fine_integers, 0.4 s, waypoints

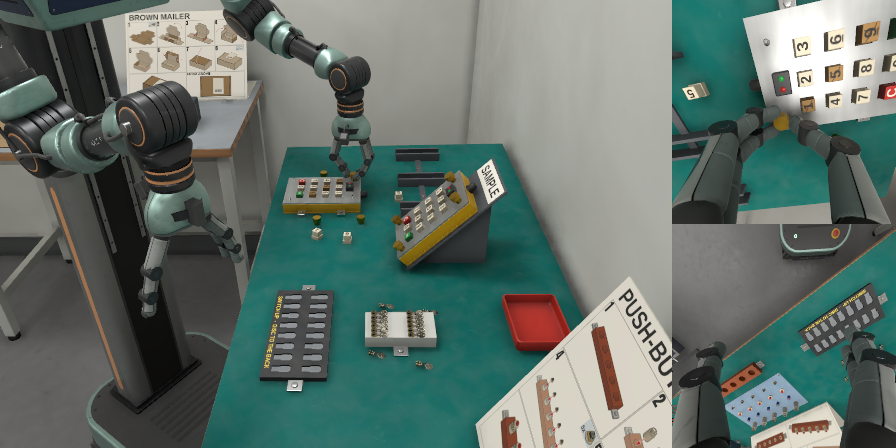R 475 -203 202, 0 0 -100, 0 100 0, 126, tips 0 -75 146, 12 74 147, -12 74 147. L 305 403 52, 0 0 -100, -93 -36 0, 8, tips 0 13 146, 12 -12 146, -12 -12 147. Base. Camera 1030 -571 679, -53 66 -54, 80 61 -4
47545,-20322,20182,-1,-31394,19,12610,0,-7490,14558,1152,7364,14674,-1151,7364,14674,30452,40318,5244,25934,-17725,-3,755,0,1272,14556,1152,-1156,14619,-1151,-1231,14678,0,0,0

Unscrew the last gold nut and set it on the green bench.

47540,-20361,20182,-1,-31405,2,12610,0,-7487,14560,1152,7360,14675,-1151,7360,14675,30644,40206,5249,31053,-4601,-21,0,0,402,14214,1151,-668,14427,-1151,-481,14396,-20,6,-2
